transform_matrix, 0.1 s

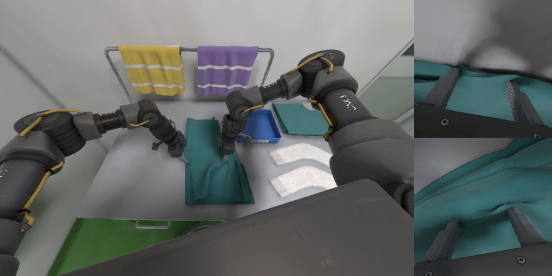R 455 -194 821, 2 8 -100, -97 24 0, 70. L 495 -12 819, -9 -33 -94, 97 -24 -1, 69. Base. Head -15 52. Camera 123 -19 1407, 59 -16 -79, -26 -97 0
right matrix: -0.240 -0.970 0.025 0.455 -0.967 0.241 0.085 -0.194 -0.088 -0.004 -0.996 0.821; gripper: 0.070
left matrix: 0.220 0.971 -0.093 0.495 0.912 -0.239 -0.335 -0.012 -0.347 -0.011 -0.938 0.819; gripper: 0.069
base: 0.000 0.000 0.000
head: -0.261 0.908

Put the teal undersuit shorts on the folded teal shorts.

right matrix: -0.240 -0.970 0.023 0.451 -0.967 0.241 0.083 -0.209 -0.086 -0.002 -0.996 0.818
left matrix: 0.220 0.971 -0.092 0.494 0.913 -0.238 -0.333 -0.012 -0.345 -0.011 -0.939 0.815
